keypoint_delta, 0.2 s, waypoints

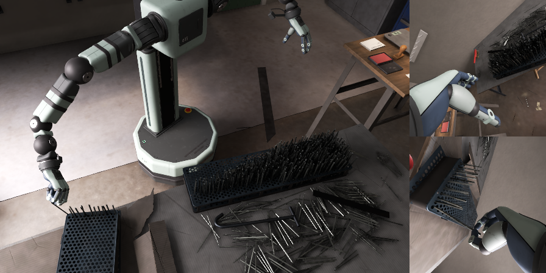R -465 983 521, -31 66 -69, 89 -5 -45, 0, tips 15 32 91, 16 45 92, 5 37 57, -8 35 51. L 397 752 1134, 0 100 0, -73 0 68, 81, tips 13 10 103, 18 -89 104, 3 -89 105, -11 -90 102. Base. Camera 1161, 3 76 65, 100 -4 0

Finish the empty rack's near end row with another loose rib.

R501504496496500503504500499t501504498i500498499m500500500r500500500 L500500500500500500500500500 B500500500
